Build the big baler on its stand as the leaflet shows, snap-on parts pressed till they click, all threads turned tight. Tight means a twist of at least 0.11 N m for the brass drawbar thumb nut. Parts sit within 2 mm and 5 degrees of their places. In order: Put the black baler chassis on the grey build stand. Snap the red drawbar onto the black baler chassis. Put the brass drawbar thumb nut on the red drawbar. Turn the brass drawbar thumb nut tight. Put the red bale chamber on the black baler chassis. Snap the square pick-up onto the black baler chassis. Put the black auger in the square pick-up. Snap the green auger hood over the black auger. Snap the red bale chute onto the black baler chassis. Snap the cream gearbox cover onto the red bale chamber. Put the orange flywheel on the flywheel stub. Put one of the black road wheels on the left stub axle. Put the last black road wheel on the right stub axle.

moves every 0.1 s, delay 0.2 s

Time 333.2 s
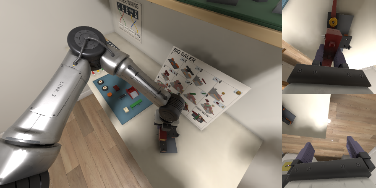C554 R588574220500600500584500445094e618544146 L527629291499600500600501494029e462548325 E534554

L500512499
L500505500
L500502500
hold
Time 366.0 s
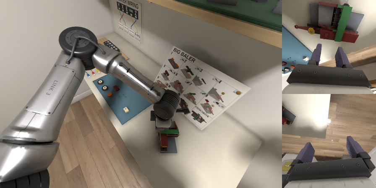C554 R588574220500600501584501445094e618544146 L517622299500600500493500400042e446547328 E534554

L458498547500516500500e443507501
L458499547500516500500e447506497
L458500548500515500500
L459500548501515501500
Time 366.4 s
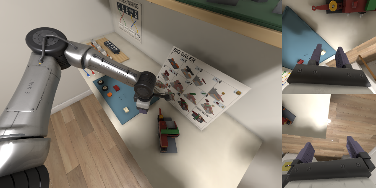C554 R588574220500600501584501445094e618544146 L501621317500600499473499404042e427549329 E534554

L459501547501516501500
L458501547500516500500e464510491
L458502547500516500500e467508490
L458503548501516500500e473508491
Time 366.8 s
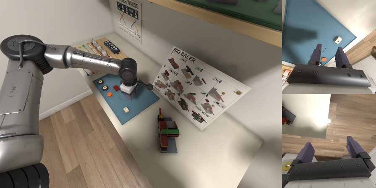C554 R588574220500600501584500445094e618544146 L483621337500600500452500412042e407553326 E534554

L459505547501516500500e478509492
L459509546500516500500e484508494
L462515544500515500500
L472525533501512500500
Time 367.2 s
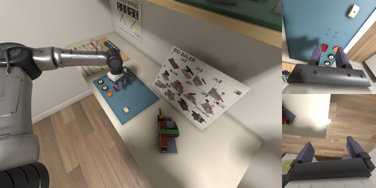C554 R588574220500600501584500445094e618544146 L465622357500600499433500426042e395557322 E534554

L483534520501509500500
L493536508501505500500
L499531503501502500500
L501522501
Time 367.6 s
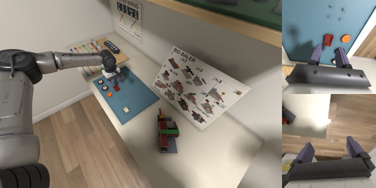C554 R588574220500600500584500445094e618544146 L454636369500600499422500438042e393564322 E534554

L501513500
L501506499
hold
L500500500
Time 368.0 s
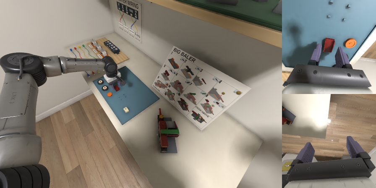C554 R588574220500600500584500445094e618544146 L454642369500600500421500438042e394566322 E534554

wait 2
L500504501
L500510501
L500514500e506502503
L500514500
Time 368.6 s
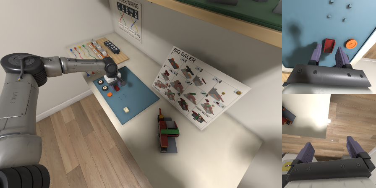C554 R588574220500600500584500445094e618544146 L454644369500600500422500438042e394567323 E534554

L500510500
L500506500
L500502500
hold
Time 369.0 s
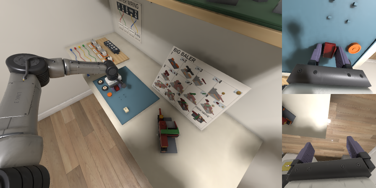C554 R588574220500600500584500445094e618544146 L454649369500600500422500438042e396568323 E534554

L500500500500500501460
L500500500500500501460
L500500500500500500460
L500500500500500500464
hold
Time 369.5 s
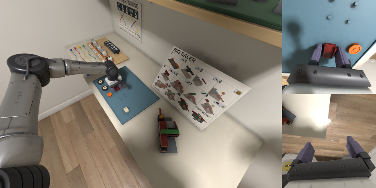C554 R588574220500600500584500445094e618544146 L454649369500600500421500438036e396568324 E534554

hold
hold
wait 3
L500490500
L500479499
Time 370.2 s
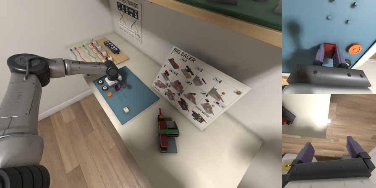C554 R588574220500600500584500445094e618544146 L454649369500600500421500438027e396568324 E534554

L503464497500497500500
L506454492499493500500
L514451481499485500500e494479495
L521456470500477500500
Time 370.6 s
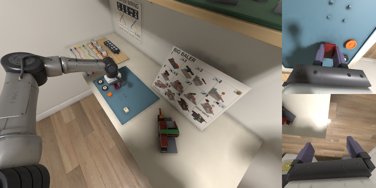C554 R588574220500600500584500445094e618544146 L455638368500600500423500436027e393563322 E534554

L527465461500471500500
L530476456499469500500
L532485453499468500500
L534490453499468500500e518487506
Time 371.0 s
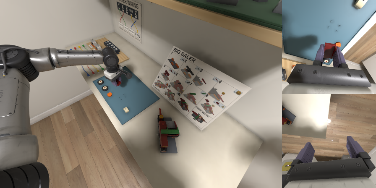C554 R588574220500600500584500445094e618544146 L464620355500600500450500413027e393556321 E534554

L534495452499468500500e522486507
L534498451499468500500e528487508
L534501451499468500500
L534501451500468500500
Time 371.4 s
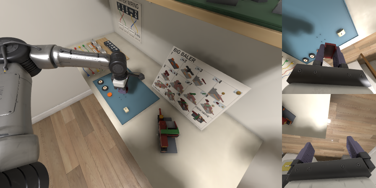C554 R588574220500600500584500445094e618544146 L478617335500600500494500400027e401551323 E534554

L534501451500467500500
L534501451499468500500e545488507
L534501451499468500500e550486504
L535500452499468500500e554486501
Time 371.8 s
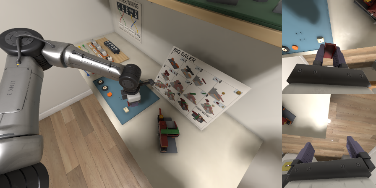C554 R588574220500600500584500445094e618544146 L493617315500600501541501409027e418546327 E534554

L535501452499468500500
L534501451500468499500
L534503451500468500500
L534505451500468500500e561493487
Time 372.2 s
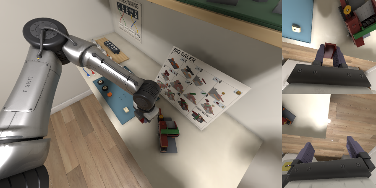C554 R588574220500600500584500445094e618544146 L507617295499600500578501437027e441541327 E534554

L534510452500468500500e562496483
L532515454500471499500e558500481
L524526465499477499500
L515535478499484500500
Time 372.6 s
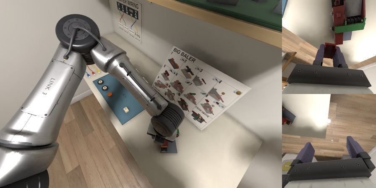C554 R588574220500600500584500445094e618544146 L520619277499600500596501473027e461539322 E534554

L507537490499491500500
L502531497500496500500
L500522500
L500513501
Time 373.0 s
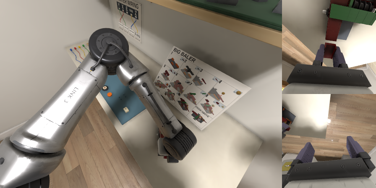C554 R588574220500600500584500445094e618544146 L527634266499600499600501499027e478549318 E534554

L500506501
hold
hold
hold
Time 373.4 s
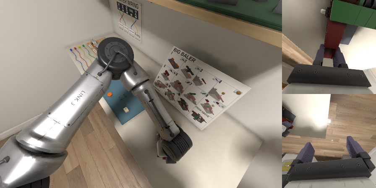C554 R588574220500600500584500445094e618544146 L527638267499600499600501500027e479551318 E534554

L500501500
L500502500500500499500
L500504500
L500506500
L500508500e505502497
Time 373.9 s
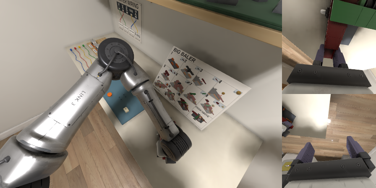C554 R588574220500600500584500445094e618544146 L527639267500600500600500499027e479552318 E534554

L500509500e504503498
L500509500
L500512500
hold
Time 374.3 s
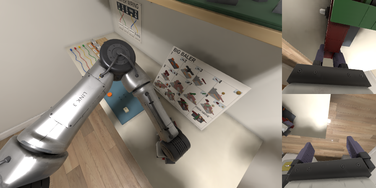C554 R588574220500600500584500445094e618544146 L527642266500600500600500500027e480552318 E534554

L500511501
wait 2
L500507501
L500503501
L500500501
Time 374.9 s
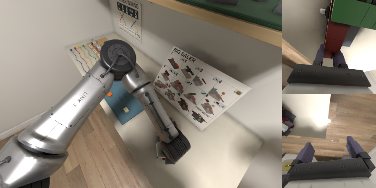C554 R588574220500600500584500445094e618544146 L527642266500600500600500500027e480552318 E534554

L500498501
L500497501
hold
hold
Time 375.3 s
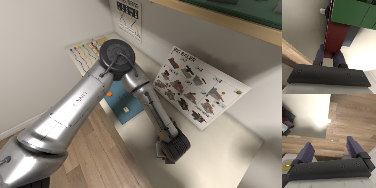C554 R588574220500600500584500445094e618544146 L527641266500600499600500500027e480552318 E534554

L500499501501500500500
hold
L500501501
L500503501501500500510
L500503501
hold
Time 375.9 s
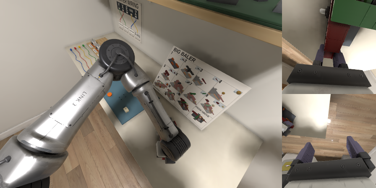C554 R588574220500600500584500445094e618544146 L527641266500600499600500499027e480552318 E534554

hold
hold
hold
hold
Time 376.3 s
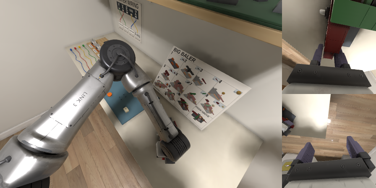C554 R588574220500600500584500445094e618544146 L527642267500600500600500500037e480553318 E534554

hold
L500497500
L500492500
L500485500
L500477500
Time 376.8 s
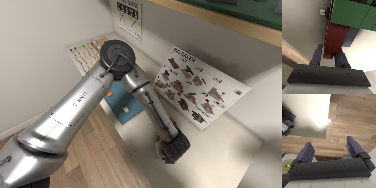C554 R588574220500600500584500445094e618544146 L527641267500600500600500500037e479552318 E534554

L497462504500498500500e484472501
L491449511500495500500e472464503
L481448523500492500500e456466508
L471455534500489500500e443474511
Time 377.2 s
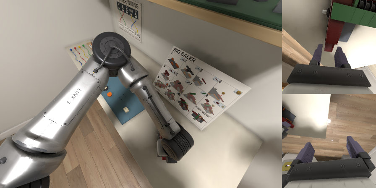C554 R588574220500600500584500445094e618544146 L527631267500600500600500501037e476545318 E534554

L464468542500488500500e434483513
L459479546500487501500e430492512
L458489549500487501500e431501509
L457495551500487501500e430507506
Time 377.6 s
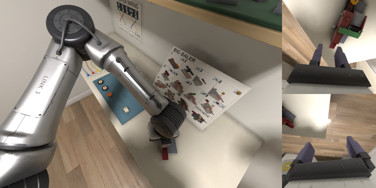C554 R588575220500600501584501445094e618544146 L514611282501600500599499517037e446533323 E534554

L456500551500487500500e432512502
L456504551500487500500e436515498
L456509551500487501500e442518495
L458515550500487501500e448524494
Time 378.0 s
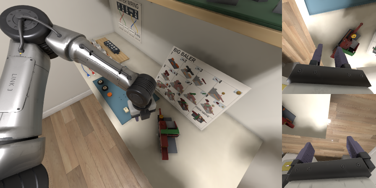C554 R588574220500600501584501445094e618544146 L495609303501600499594500535037e417538324 E534554

L462527545501487501500e456536497
L468539537501487500500e468536498
L480549522501489500500e486535502
L492552509501492501500e499532506
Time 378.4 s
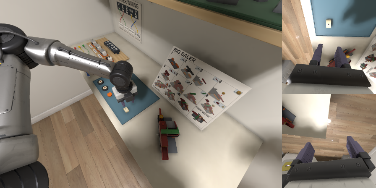C554 R588574220500600501584501445094e618544146 L479617323500600499585500552037e398551322 E534554

L499547502500495501500e507525507
L500537500e507516505
L499525501501499500500e504511503
L499515500e504505502
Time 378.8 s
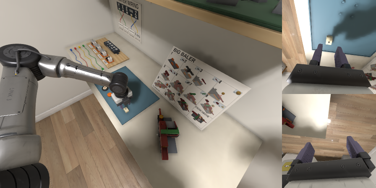C554 R588574220500600500584500445094e618544146 L475637327500600499579501561037e400561324 E534554

L500507500e502502501
hold
hold
hold
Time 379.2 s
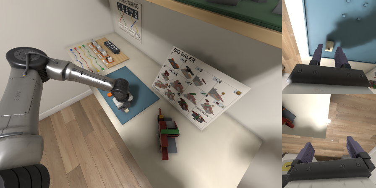C554 R588574220500600500584500445094e618544146 L475642327500600500579500561037e400563325 E534554

L500505500
L500510500
L500514500
L500514500
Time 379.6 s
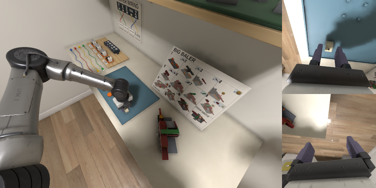C554 R588574220500600500584500445094e618544146 L475644327500600500579500561037e401564325 E534554

L500511500e498513500
L500507500
hold
hold
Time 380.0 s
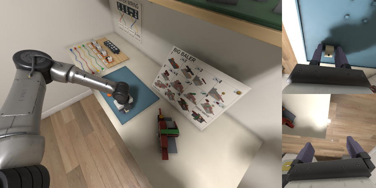C554 R588573220500600500584500445094e618544146 L475648327500600500579500561037e401567325 E534554

L501500500499500500463
hold
L500500500
hold
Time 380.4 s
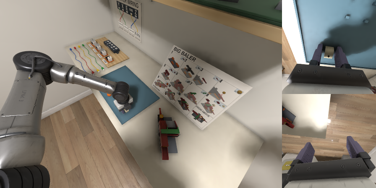C554 R588573220500600500584500445094e618544146 L475648327500600499579501561037e401567326 E534554

hold
hold
hold
hold
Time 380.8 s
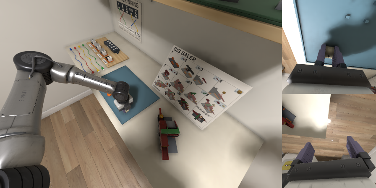C554 R588573220500600500584500445094e618544146 L475648327500600499579501561021e401567326 E534554

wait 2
L500490500
L501479500
L504466498500503500500
L509457495500506500500
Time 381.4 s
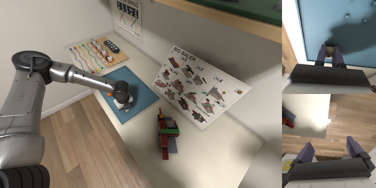C554 R588573220500600500584500445094e618544146 L475645327500600499579500561021e401566325 E534554

L522456488500511500500e515478503
L534461482500516500500e530476507
L544471477500518500500e543481510
L549482473499518500500e551487510
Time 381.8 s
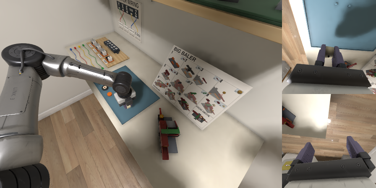C554 R588573220500600500584500445094e618544146 L482628323500600500586500551021e402559325 E534554

L552491471499518500500e558489508
L553496472500518500500e560493505
L552498472500517499500e560495501
L550501472500517499500
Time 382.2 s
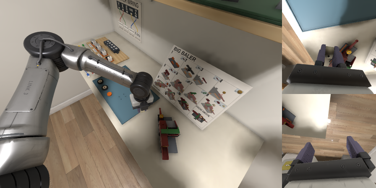C554 R588573220500600500584500445094e618544146 L505620311499600500597501523021e429551330 E534554

L546503475500514500500
L538507479500511500500
L524514487499507499500
L510520495
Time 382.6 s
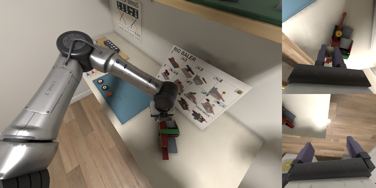C554 R588573220500600500584500445094e618544146 L525622300499600500600501502021e452552328 E534554

L501518500
L500511501
L500505500
L500502500
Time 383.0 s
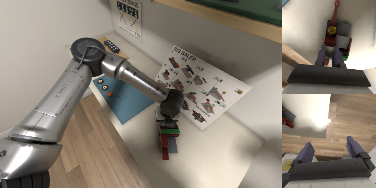C554 R588573220500600500584500445094e618544146 L527629299500600499600500500021e455557328 E534554

hold
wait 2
L500502500
L499504500500499501500
L499506500
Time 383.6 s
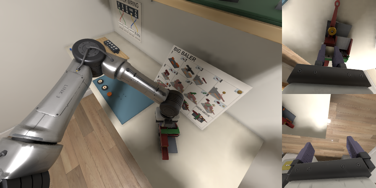C554 R588573220500600500584500445094e618544146 L527629299500600499600500500021e455557328 E534554

L500508500500500500500
L500509500
L500509500
L500511500e502503500
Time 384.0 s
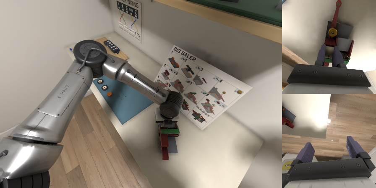C554 R588573220500600500584500445094e618544146 L527632299500600499600500501021e456559328 E534554

L500512500
L500511500
hold
hold
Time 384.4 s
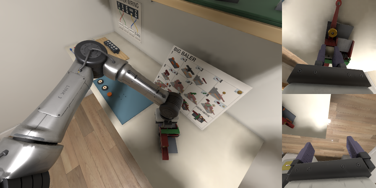C554 R588573220500600501584500445094e618544146 L527632299500600499600500500021e456559328 E534554

L500506500
L500502500
L500499500
L500497500
hold
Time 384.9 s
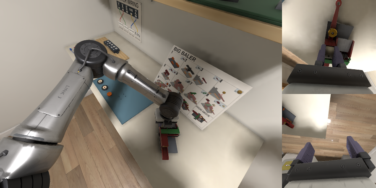C554 R588573220500600500584500445094e618544146 L527632299499600499600501500021e456558328 E534554

L500498500
hold
hold
L500502500
L500504500500500500510
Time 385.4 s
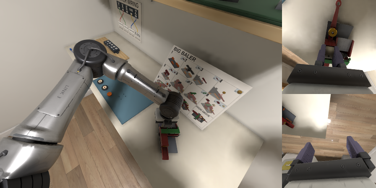C554 R588573220500600500584500445094e618544146 L527631299500600499600500501021e456558328 E534554

hold
hold
hold
hold
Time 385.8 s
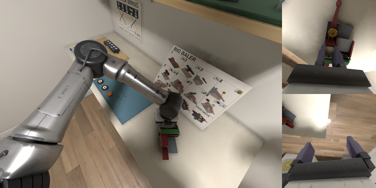C554 R588573220500600500584500445094e618544146 L527632299500600499600500501024e456558328 E534554

hold
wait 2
R497504505500500500460 L500497500
R493509511501499500460 L500492500500500500515
R487517521502497500460 L500485501
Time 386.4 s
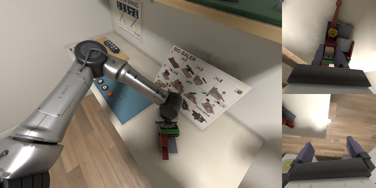C554 R588573221500600501584500445094e618543147 L527632299500600499600500501031e456558328 E534554

R481524530504494500500 L497479503
R476530538506490499460 L482476513497499499500
R472533543508487499460e502487546 L465478524494498498500e449492508
R470535546509485499460e501488552 L452485532489495496500e429501506
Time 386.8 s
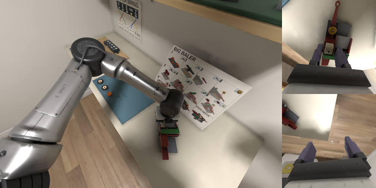C554 R581581231500600504587502451075e620539159 L526625300500600499600500500046e451555329 E534554

R471535546509485499460e499493556 L448491535484493494500e422512502
R471535546509485498460 L447496535481493494500e423520497
R471535546509486498460 L447497535481493494500e430520491
R471535546510486497465 L447498535480493495500e438519487
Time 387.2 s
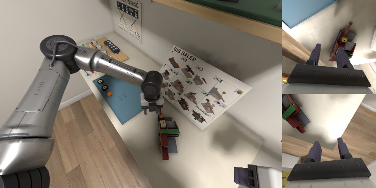C554 R569596250500599516595505470039e619536183 L506619313508598481599494509046e419558330 E534554

R472534544510486497500 L448499535480493496500e448516485
R474531541508487497500 L448499535480493496500e458514485
R478527537507490497500 L447499535480494496500
R482521530505493498500 L447500536480494497500
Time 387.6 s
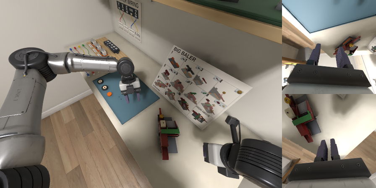C554 R557610268500596528600503491003e614540207 L484618328518587455597491521046e396565323 E534554

R486517523503496498500 L448502536480494498500
R491511516502498499500 L449505535480495498500
R494507510 L450510534480496498500e503511501
R498503504 L461522527483497498500e512514506
